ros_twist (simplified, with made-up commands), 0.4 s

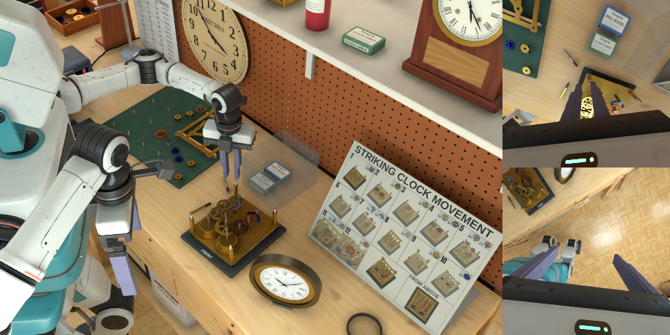R 301 -265 412, 0 0 -100, 0 -100 0, 128. L 502 203 128, 1 0 -100, 94 -35 1, 20. Base. Camera 465 -866 1199, 6 71 -70, 100 -10 -1

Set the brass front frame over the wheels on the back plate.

right_twist: {linear: {x: 0.000, y: 0.000, z: 0.000}, angular: {x: 0.00, y: 0.00, z: 0.00}}
right_gripper: {position: 0.128}
left_twist: {linear: {x: -0.083, y: 0.252, z: 0.000}, angular: {x: -0.01, y: 0.00, z: -0.41}}
left_gripper: {position: 0.020}
cmd_vel: {linear: {x: 0.000, y: 0.000}, angular: {z: 0.000}}
